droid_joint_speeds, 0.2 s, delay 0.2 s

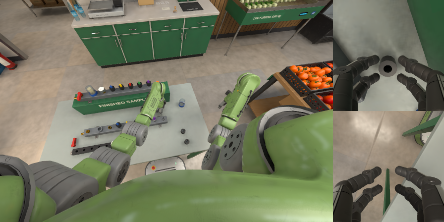R joints 41 -1 42 74 115 154 -41, 404 -478 971, 0 0 -100, -42 91 0, 22, tips 18 -19 146, 18 19 147, -18 19 146, -18 -19 146. L joints -28 23 21 45 146 107 -34, 537 -41 852, 0 0 -100, 89 -45 0, 31, tips 19 24 146, 18 -24 147, -18 -24 147, -18 24 147. Torso joints 812. Base. Head -10 62. Camera 97 -14 1640, 46 -8 -88, -18 -98 0

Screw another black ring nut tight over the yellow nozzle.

[0.00, 0.00, 0.00, 0.00, 0.00, 0.00, 0.00, 0.82, 0.000, 0.000, 0.000, 0.000, 0.000, 0.000, 0.000, 0.000, 0.000, 0.000, 0.000, 0.000, -0.01, 0.04, -0.04, -0.03, 0.02, -0.05, 0.03, 0.86, 0.000, -0.015, 0.000, 0.000, 0.014, 0.000, 0.000, 0.013, 0.000, 0.000, -0.014, 0.000, 0.000, 0.000, 0.000, 0.00, 0.00, 0.00]
